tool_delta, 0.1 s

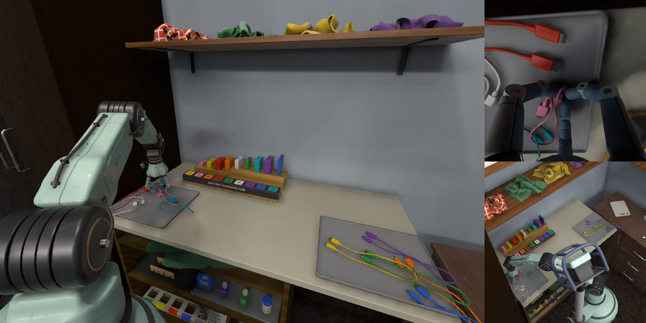R -394 547 913, 0 100 -1, 81 0 59, 11, tips 0 -16 133, 8 4 133, -14 8 133. Base. Camera 551, 0 40 92, 100 0 0

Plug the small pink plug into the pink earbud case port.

R500500500500500500496t500500500i495497500m499500500 B500500500
